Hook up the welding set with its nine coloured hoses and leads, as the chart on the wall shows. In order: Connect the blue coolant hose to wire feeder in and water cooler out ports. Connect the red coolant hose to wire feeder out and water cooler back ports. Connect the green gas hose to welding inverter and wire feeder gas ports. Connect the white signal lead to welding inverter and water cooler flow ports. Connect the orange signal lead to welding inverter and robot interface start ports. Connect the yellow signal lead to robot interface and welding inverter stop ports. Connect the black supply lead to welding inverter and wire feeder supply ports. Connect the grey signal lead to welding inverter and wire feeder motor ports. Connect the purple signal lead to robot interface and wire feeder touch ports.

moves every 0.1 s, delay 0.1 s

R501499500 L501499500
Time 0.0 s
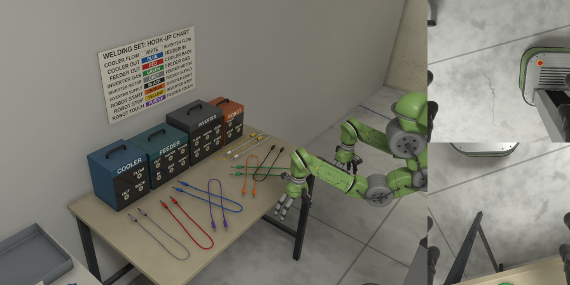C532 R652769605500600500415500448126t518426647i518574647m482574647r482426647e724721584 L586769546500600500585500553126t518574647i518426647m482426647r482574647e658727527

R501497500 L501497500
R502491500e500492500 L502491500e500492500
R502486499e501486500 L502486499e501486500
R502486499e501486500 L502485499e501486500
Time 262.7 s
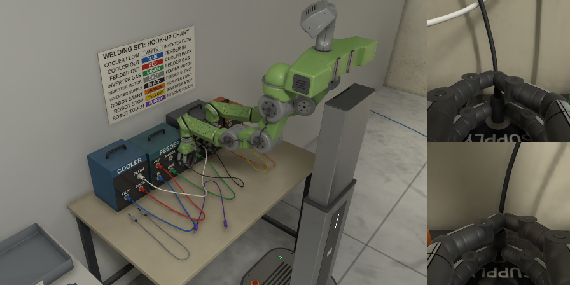C532 R500791692496600503436500423000t520501644i518510647m482510645r482490645e574718666 L469792656499600501432500427000t519500645i518491648m482487647r482512646e526719606

Rt499476503i500521500m500520502r500481502
Rt499470503m500523502r500477502
Rt499484501m500516502r500477502
Rt500493500i500506500m500506500r500482501
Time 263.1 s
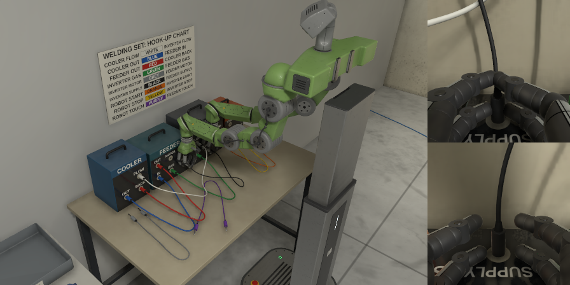C532 R500791692495600503436500423038t519473647i518526647m482528646r482476645e574718666 L469792656499600501432500427000t519500645i518491648m482487647r482512646e526719606

Rm500500501r500486501
Rm500499500r500489501
Rt500501500
Rr500493501
Rr500495501
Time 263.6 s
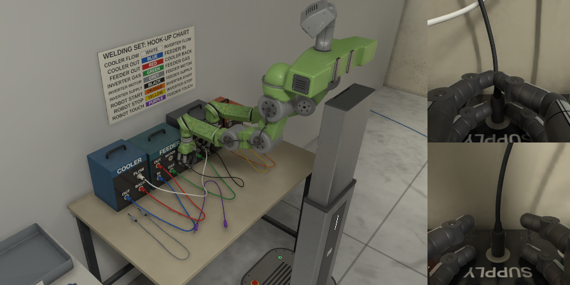C532 R500791692495600503436500423043t519470646i518530647m482530646r482465647e574718666 L469792656499600501432500427000t519500645i518491648m482487647r482512646e527719606

Rr500496501
Rr500497501
R501497501r500498500
R508491495499500498500r500499500
R515487488498501497500r500501500
R522485482498501497500r500504500
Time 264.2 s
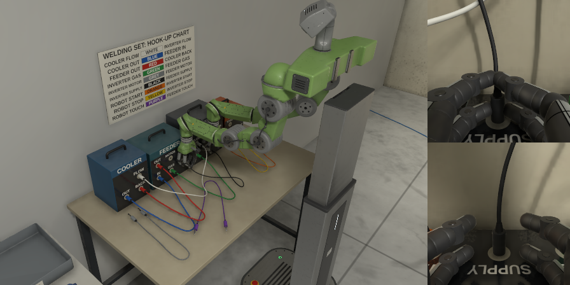C532 R502788691496600503435500424043t519470646i518530647m482530646r482464647e576719665 L469792656499600500432500427000t519500645i518491648m482487647r482512646e527719606

R522484481498501497500r500505499
R519486483498501497500r500505499
R512491488498501498500
R506496494
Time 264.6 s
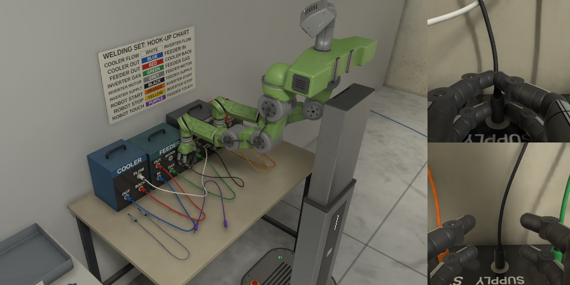C532 R510781683499600501434500425043t519470646i518530647m482530646r482469646e584722661 L469792656499600501432500427000t519500645i518491648m482487647r482512646e527719606

hold
R500501501
hold
R500500500 L497499504
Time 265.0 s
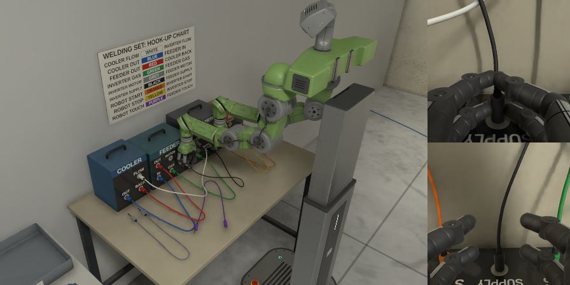C532 R511781682499600500434500425043t519470646i518530647m482530646r482470646e585722661 L469792656499600501432500427000t519500645i518491648m482487647r482512646e527719605

R502499499 L500499501
R508497501 L501500500t500479486i500537474m500536478r500466479
R518493503 Lt500498495i500517488m500517490r500484491
R531488506 Lt500521501i500490498m500493499r500509500
